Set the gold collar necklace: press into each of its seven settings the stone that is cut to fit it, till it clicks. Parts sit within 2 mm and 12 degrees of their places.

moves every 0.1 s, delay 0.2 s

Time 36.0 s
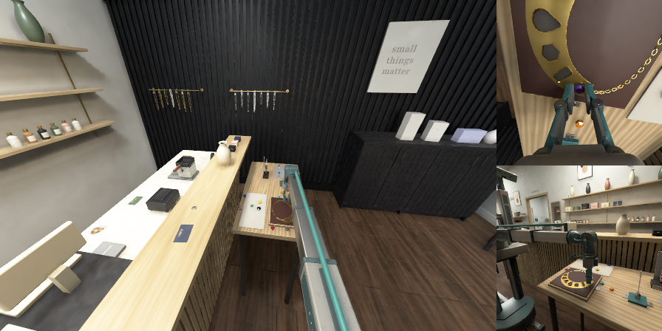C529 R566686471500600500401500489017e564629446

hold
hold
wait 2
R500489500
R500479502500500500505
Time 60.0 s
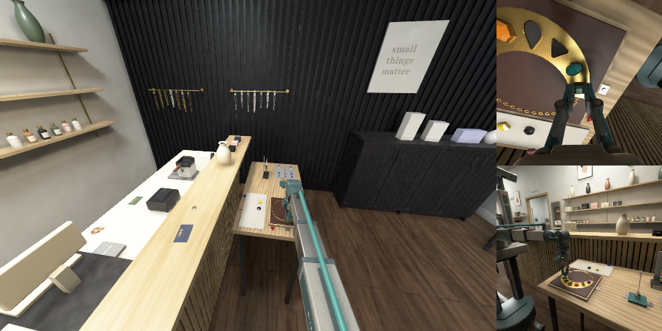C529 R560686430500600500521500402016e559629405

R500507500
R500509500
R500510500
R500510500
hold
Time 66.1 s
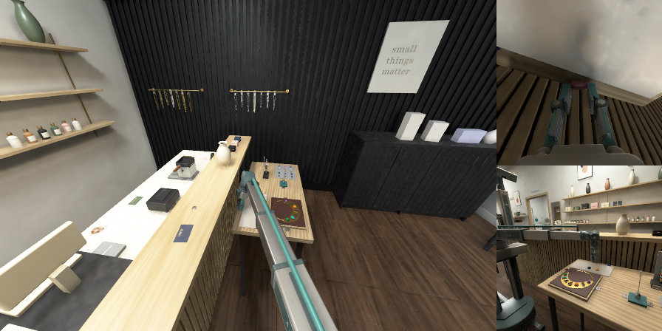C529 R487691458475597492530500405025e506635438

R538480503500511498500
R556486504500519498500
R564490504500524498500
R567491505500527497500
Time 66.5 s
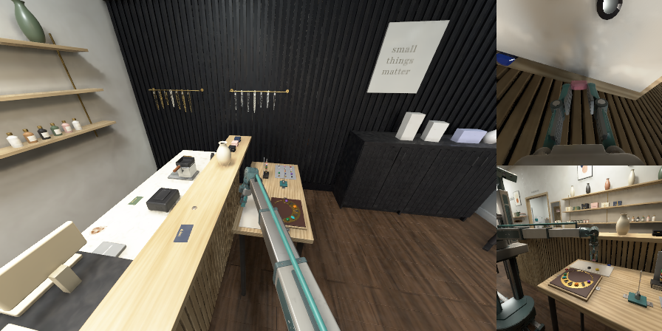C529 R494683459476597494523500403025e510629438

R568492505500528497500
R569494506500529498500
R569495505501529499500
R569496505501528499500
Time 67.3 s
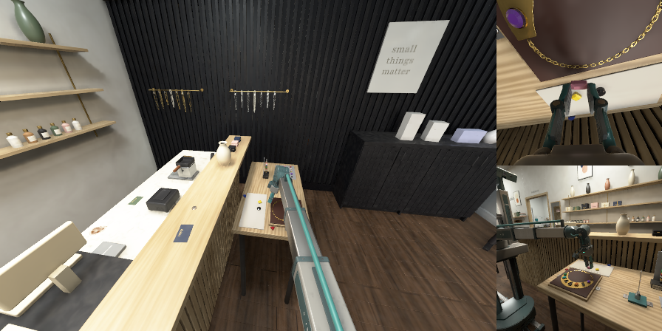C529 R541679463480598509458500409025e549624433

R567501505501528502500
R557503504501524502500
R544504503501519501500
R525503502501511501500
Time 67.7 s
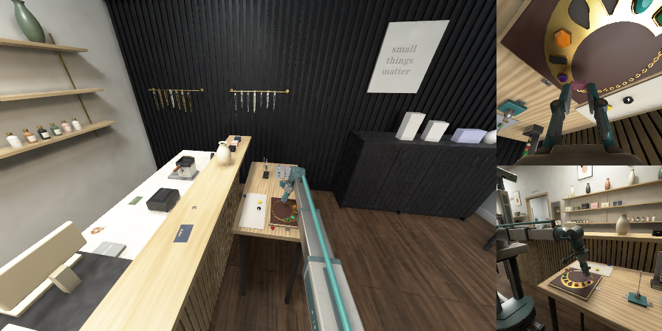C529 R564679465482597517431500428025e569624431

R512501501501506500500
hold
hold
hold
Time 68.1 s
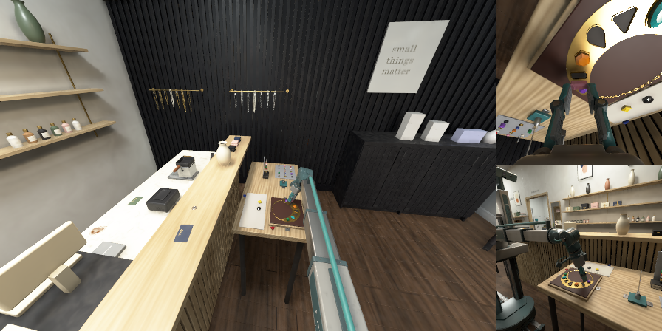C529 R573680465484597520422500438025e578626429

R499506500500499500500
R499511500
R499514500
R500512500
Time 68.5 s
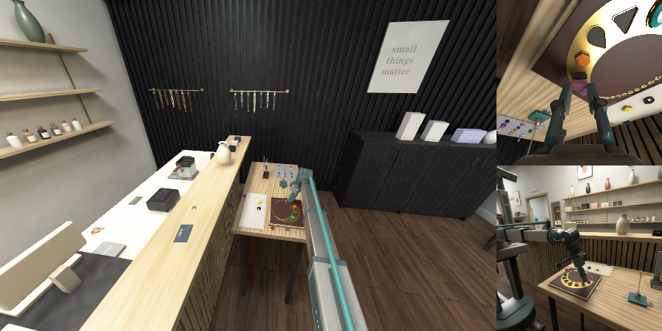C529 R573681466484597520422500438025e578626429

R500510500
R500508500
hold
hold
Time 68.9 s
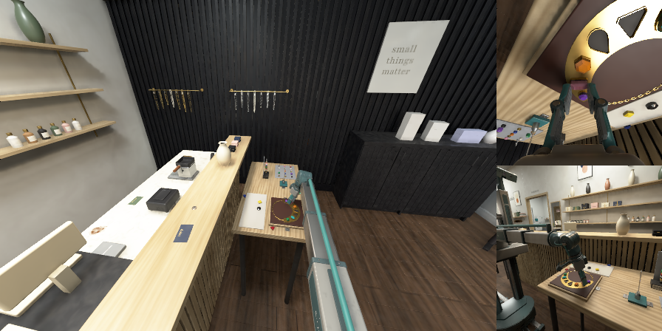C529 R573685466484597520422500438025e578630429

R500505500
R500507500
R500509500
R500511500
hold
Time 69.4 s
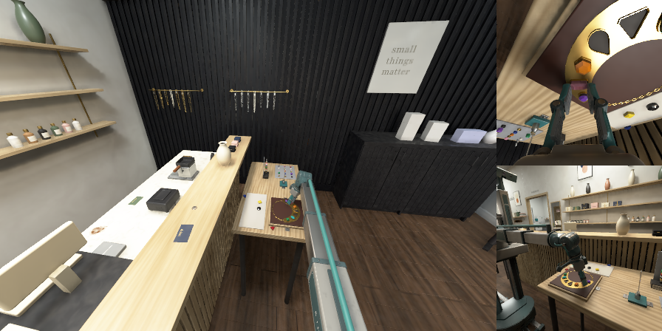C529 R573685466484596521422500438025e578630430

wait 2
R499504501
R499499500
R499498500
hold
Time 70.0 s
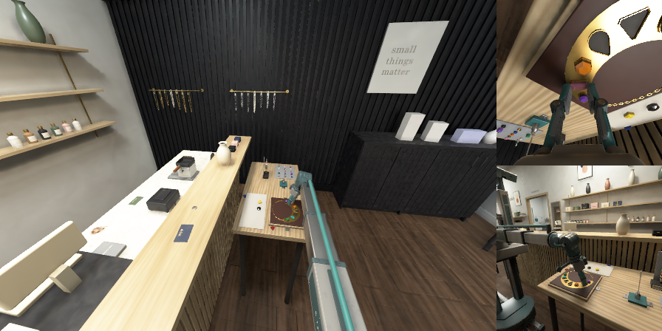C529 R573685466484596521422500438025e578631430

hold
hold
R500497500
hold
hold
R500497500500500500510
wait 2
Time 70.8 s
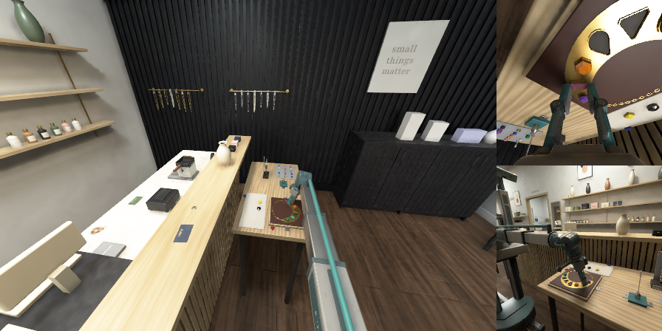C529 R573685465484597520422500438025e578630429

R500500500
hold
hold
hold
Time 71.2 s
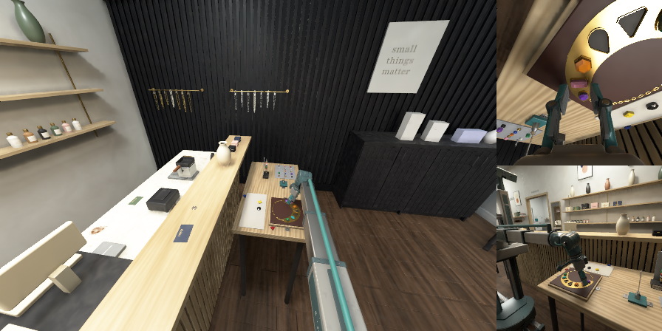C529 R573685466484597520422500438036e578630429

hold
R500489500
R497479500500499500508
R482478505500494499500
R464486511500488498500
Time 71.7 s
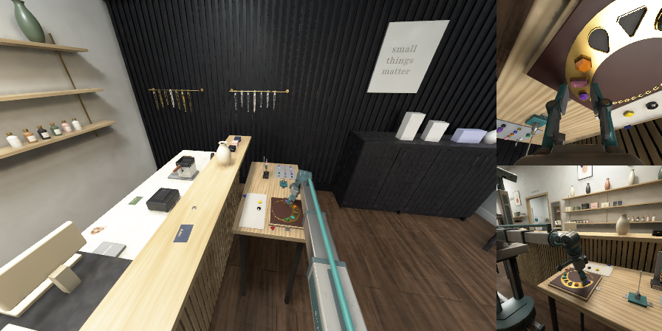C529 R573683466484597520422500438036e578629430

R448494517499481497500
R442498519499476496500
R439499520499473496500
R438500520499472496500
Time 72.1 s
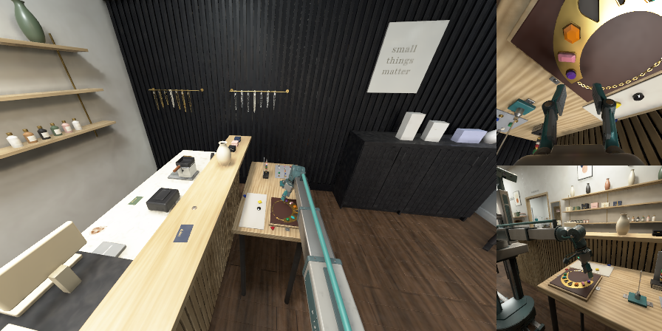C529 R561678469484597517432501426044e570624433

R437501520498472497500
R438501520498472497500
R438502520498472498500
R438503519499472498500
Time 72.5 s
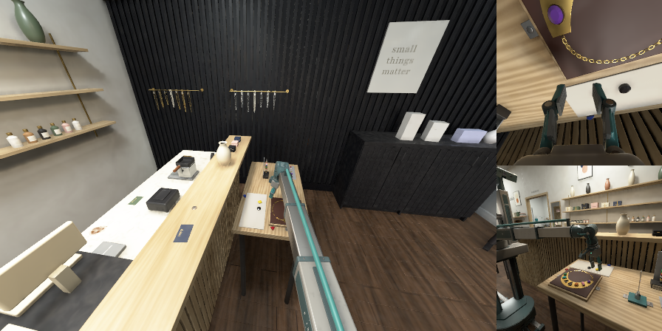C529 R539678476484598510460503408044e551623444

R437505519499472499500
R438507519499471500500
R438509520499471500500
R440511519499472501500
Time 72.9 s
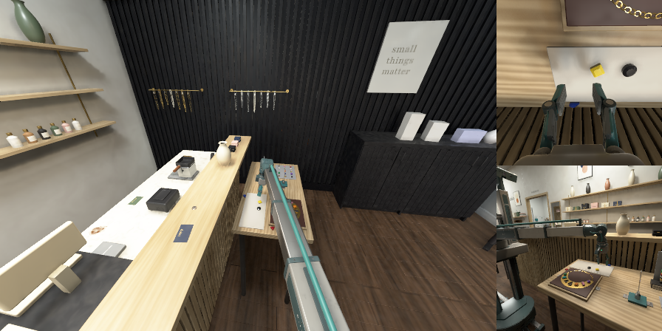C529 R518679483484599503493502400044e532624455

R450513516499476501500
R462513512499481501500
R479509507
R490505503500495500500
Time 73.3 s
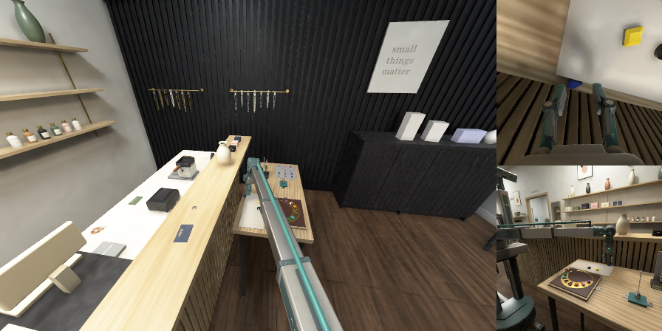C529 R498683489484599496525500403044e513627465

hold
hold
hold
R500507499500502500500
R499514499500504500500
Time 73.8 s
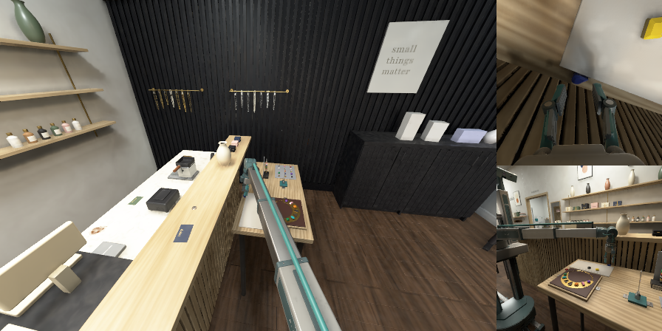C529 R494685490484599495532500405044e508629468

R498518499
R498515499
R498509499
hold
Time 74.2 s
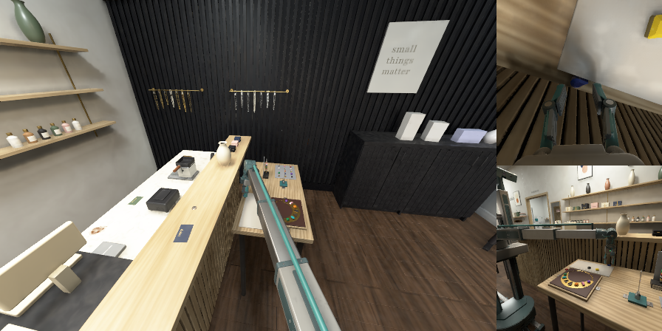C529 R494689489484599495529500404044e508632468

R500501500
hold
hold
R500500500
R500500500500500500460
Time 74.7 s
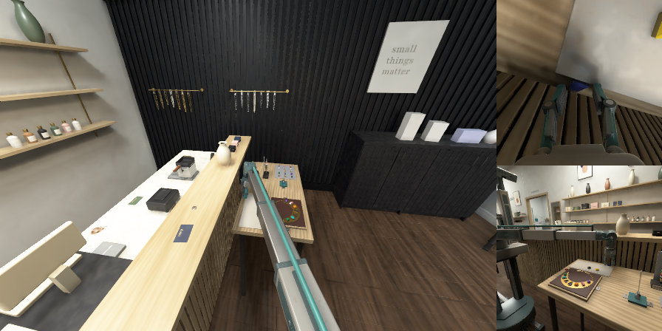C529 R494691489484599495528500404044e507634467

R500500500500500500460
R500500500500500500460
R500500500500500500460
R500500500500500500468
hold
R499507500499500500500
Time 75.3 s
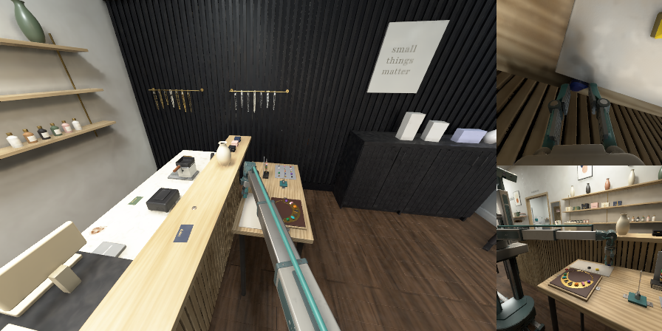C529 R494690489484599496528500404028e507634468

R498509502
hold
hold
hold
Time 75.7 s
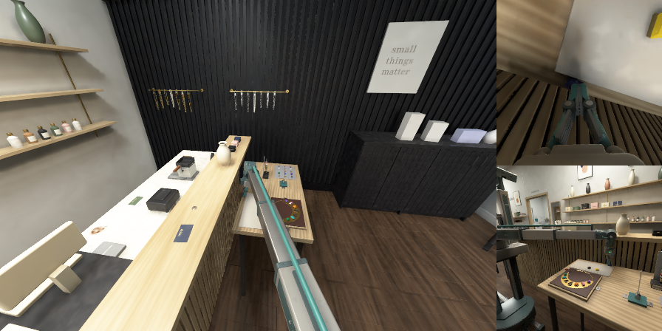C529 R494690489484599495528500404000e507634468

R500501501
hold
hold
hold
hold
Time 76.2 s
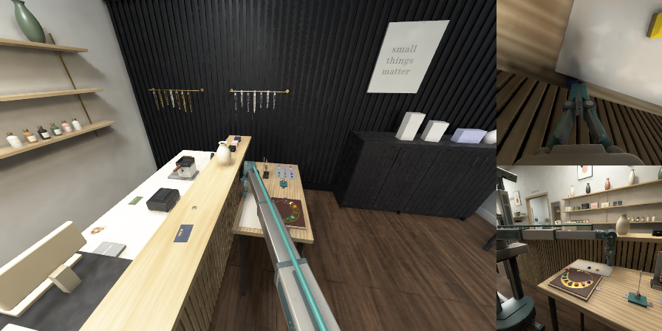C529 R494690489484599495528500404000e508633467

R499483501
R500468501500500500540
R501475502500500500540
R502497502500500500540
R502512502500500500538
R501510502
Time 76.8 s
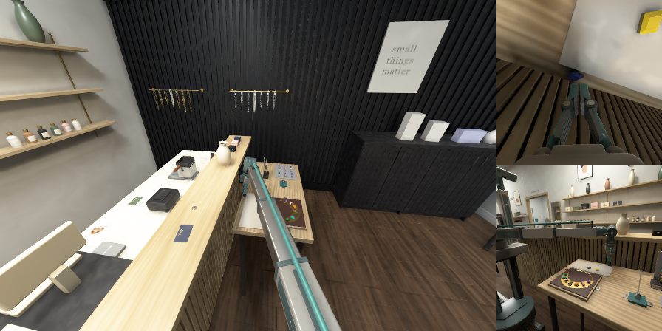C529 R494682489484599495528500404006e508627468

hold
hold
hold
hold
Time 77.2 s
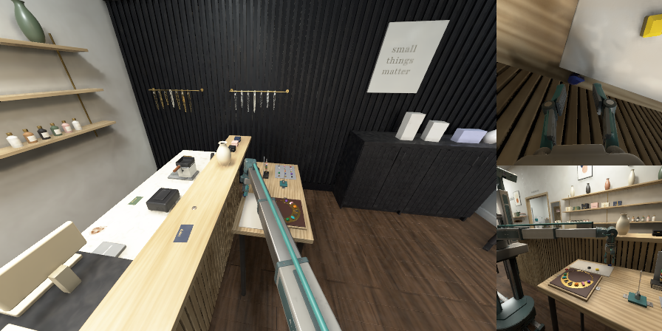C529 R494685490484599495528500404044e508629468

hold
R500503503499503505500
R499506505498505509500
R499510505498505509500
R497511503
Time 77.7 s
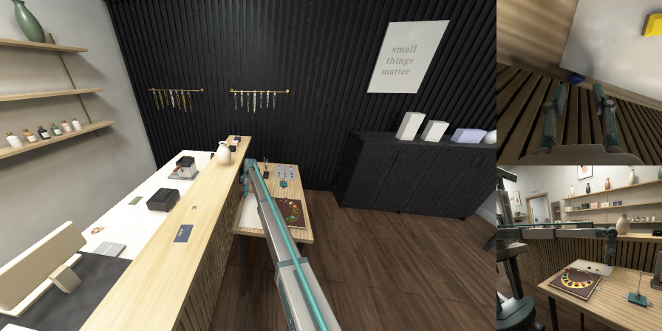C529 R494686490481598495527500404044e509630468

R496512500
R496511500
R498508499
R499504500
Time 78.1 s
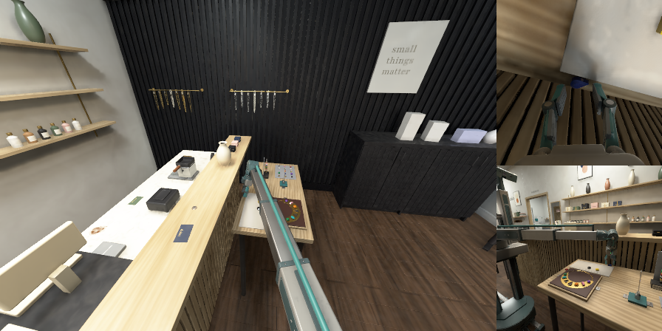C529 R494690491475597494523500403044e512634470

hold
hold
R500500500500500500460
R500500500500500500460
R500500500500500500460
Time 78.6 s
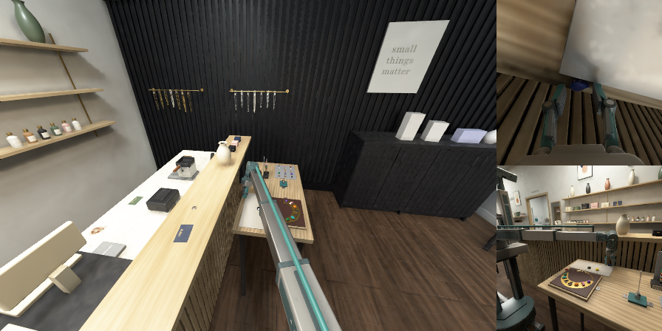C529 R493691491475597494523500403044e512635470

R500501500500500500460
hold
hold
hold
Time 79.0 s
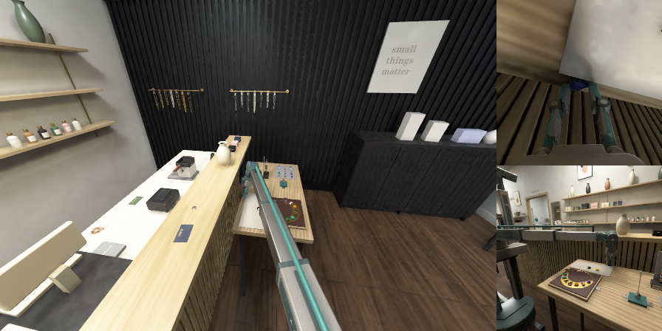C529 R493691491475597494523500403030e512635470

hold
R500490500
R502480499500501499500
R516476492499508498500
R533480483499517497500
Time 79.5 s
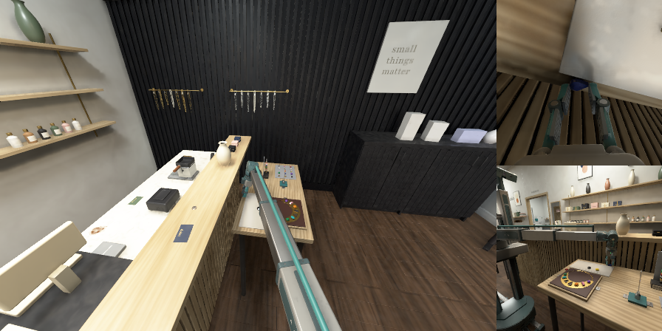C529 R493690491475597494523500403030e512635470

R548487475498527496500
R555490472498534494500
R557491471498538494500
R558492470499539494500
